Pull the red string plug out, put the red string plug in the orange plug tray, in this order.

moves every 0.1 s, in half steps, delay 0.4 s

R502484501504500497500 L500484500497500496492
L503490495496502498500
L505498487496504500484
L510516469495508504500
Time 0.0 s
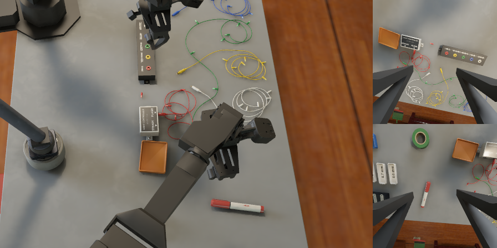C562 R536759361499600498474501596066 L502755445498600501475498597066

L516536450494512506480
L523554428493514508500
L527568410492514510490
L528576399492514510500
L529582397494514511493
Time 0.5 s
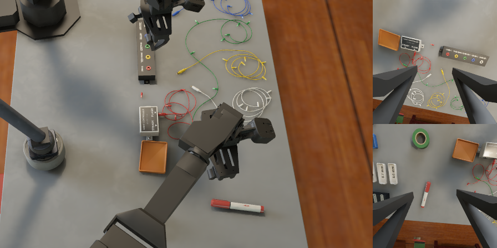C562 R536759361499600498474502596066 L502758443496600501476498597049

L526588407492516510500
L521594420492516510500
L518592439493514508500
L513582455493512508500
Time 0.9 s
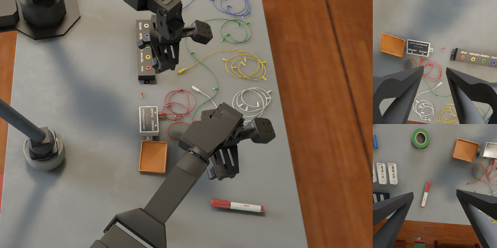C562 R536759361499600498474502596066 L506771431488599500483498598030

L508562468
L505540478
L504518484
hold
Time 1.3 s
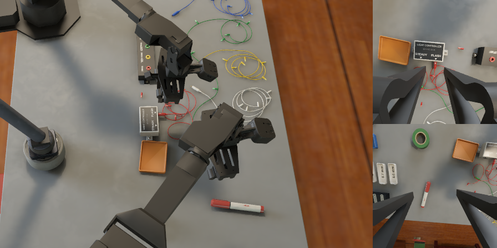C562 R536759361499600498474502596066 L509788420481598500490498600028

hold
L498492492
hold
L499496497
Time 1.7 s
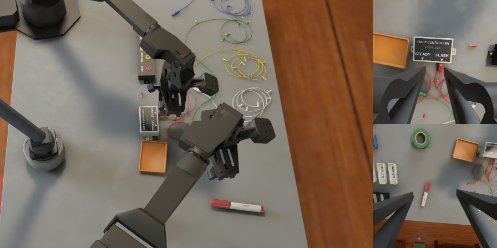C562 R536759361499600498474502596066 L510796417479598499492499600028

L503502504500502500500
L507516513503502499500
L513530523504502500500
L517540528505500498500
L519542524
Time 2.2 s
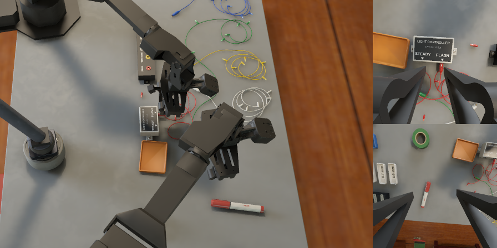C562 R536759361499600498474502596066 L510797417479598499492500600028

L516534516503498499500
L510524508501500498500
hold
L506500501
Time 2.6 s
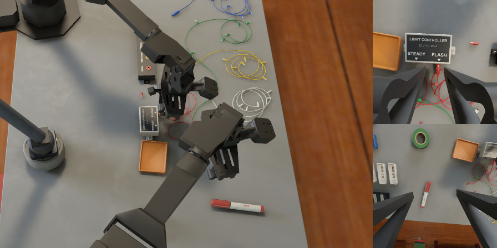C562 R536759361499600498474502596066 L511802420478598502494497600028

hold
hold
L504490500498500499472
hold
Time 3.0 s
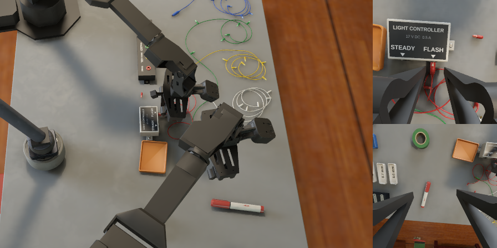C562 R536759361499600498474502596066 L512808422478597504493495600028

L504490500
hold
hold
hold
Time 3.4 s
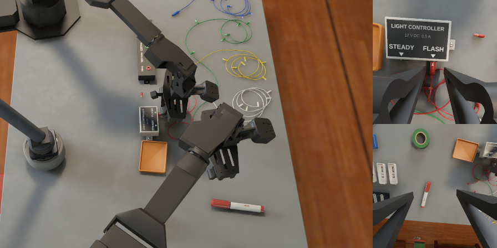C562 R536759361499600498474502596066 L512808422478598504493495600023

hold
L512488507499500497500
L523486508498498495500
L534482512498496492500
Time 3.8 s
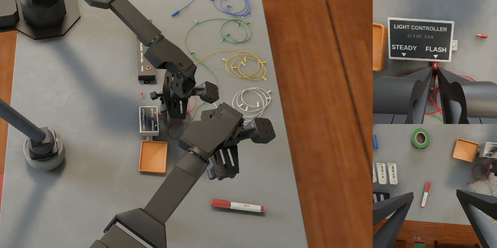C562 R536759361499600498474501596066 L512808421478598503493496600007

L546480516497494489500
L553478520496492486500
L558476523494492485500
L552476522495492488500
hold
L519478499
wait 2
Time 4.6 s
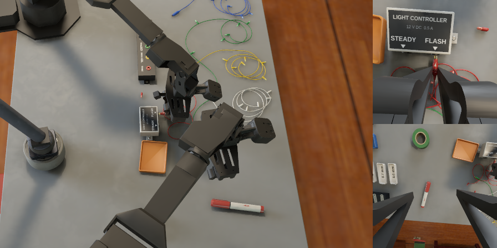C562 R536759361499600498474501596066 L516808422481598502492496600007

hold
hold
L506470489496494495500
L502456483493490496500
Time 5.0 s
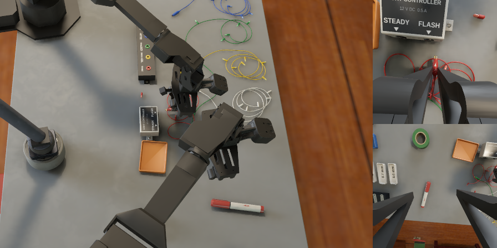C562 R536759361499600498474501596066 L519807424483599501489497599007

L494430465491484495500
L484404441487482495500
L472394405486480492500
L460400373484480491500
L452424355484482491500
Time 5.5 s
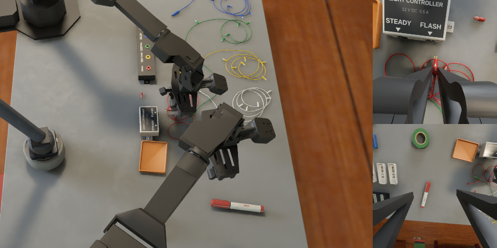C562 R536759361499600498474501596066 L518807424482598501486497599007

L449458353485482494500
L458496374488482498500
L471512399488482498500
L486516431488482498500
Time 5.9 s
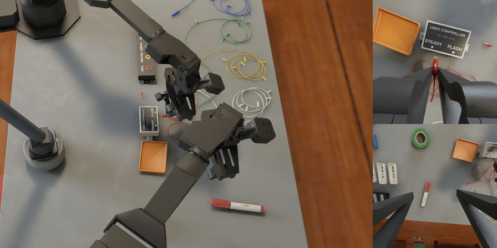C562 R536759361499600498474501596066 L515797412483598494473501596007

L496510454488482498500
L500498470
hold
hold
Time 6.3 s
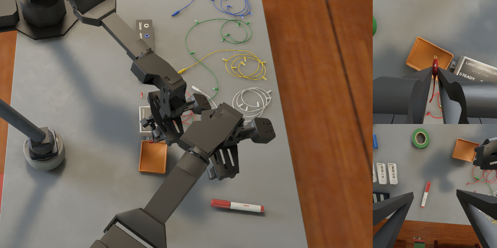C562 R536759361499600498474501596066 L507798393484598489463505593007

hold
L499494493
L501502494
L504516493496500498500
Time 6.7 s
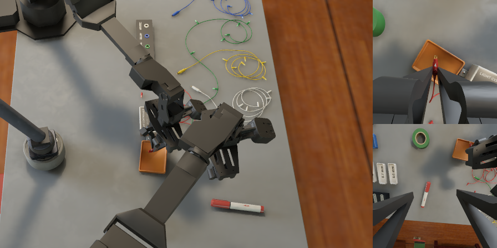C562 R536759361499600498474501596066 L507801390485598484457508590007

L506526494
L507528495
L505526498495500497500
L505516498
L505508498
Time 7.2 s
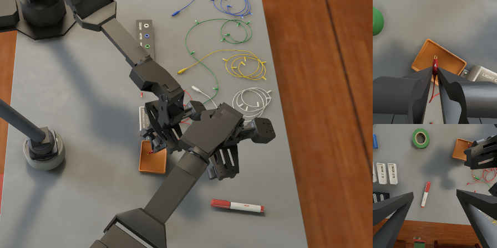C562 R536759361499600498474501596066 L507803389485598484457508590007

hold
hold
hold
L505488498496500498515
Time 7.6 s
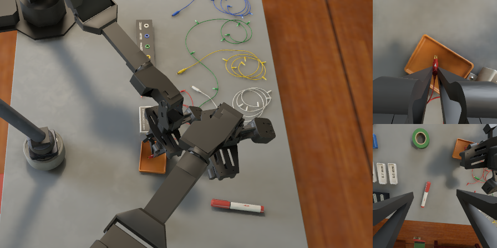C562 R536759361499600498474501596066 L507809389485598484457509590007

hold
hold
L505488503
hold
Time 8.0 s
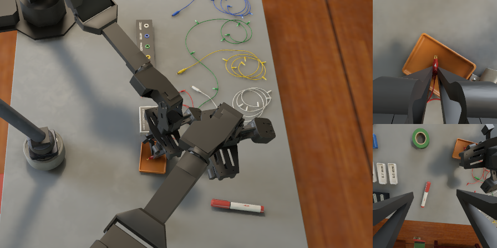C562 R536759361499600498474501596066 L507810389486597483457509590007

hold
L507470499497500496500
L513434493492500493500
L514402492491500491509
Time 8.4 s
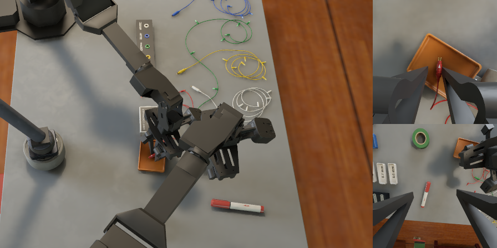C562 R536759361499600498474501596066 L507810389486597482457510590021

L514374492
L507348499491498491513
L495334513492498493500
L485336528494500494507
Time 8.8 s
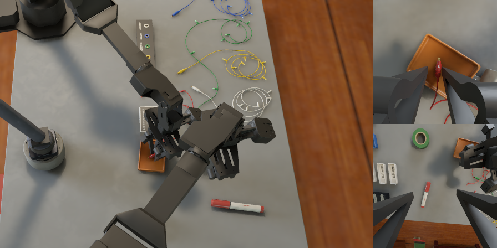C562 R536759361499600498474501596066 L507810389485597483457510590022

L478350536496500495500
L477374538
L481402535496498498500
L488424525496498498500
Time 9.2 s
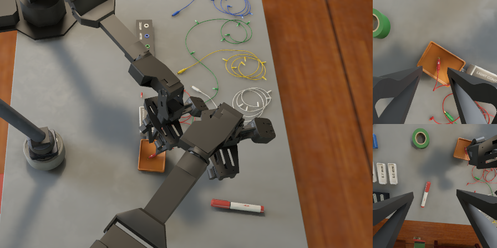C562 R536759361499600498474501596066 L506795390485597483457509590042

hold
hold
hold
hold
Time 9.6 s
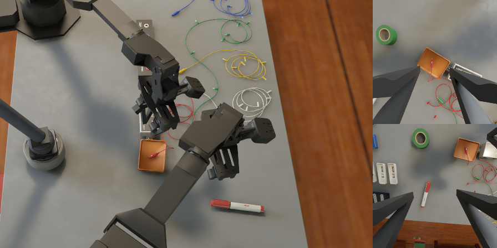C562 R536759361499600498474501596066 L502782395485598484458508590045

hold
hold
hold
hold
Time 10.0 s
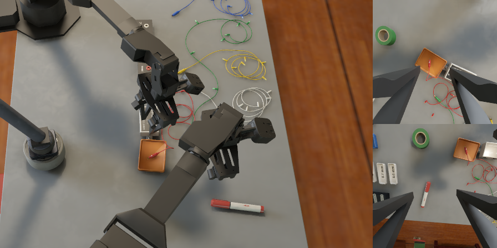C562 R536759361499600498474501596066 L502780396484598485458507590045

hold
hold
hold
hold
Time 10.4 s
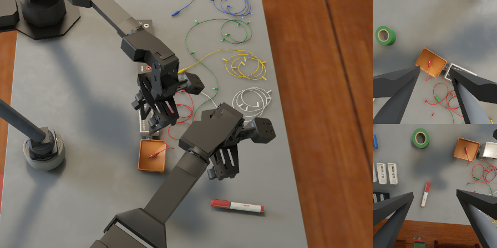C562 R536759361499600498474501596066 L502780396484598485458507590045

hold
hold
hold
hold
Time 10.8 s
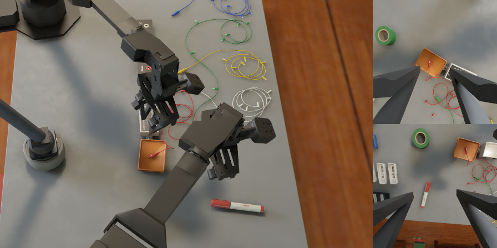C562 R536759361499600498474501596066 L502780396484598485458507590045

done
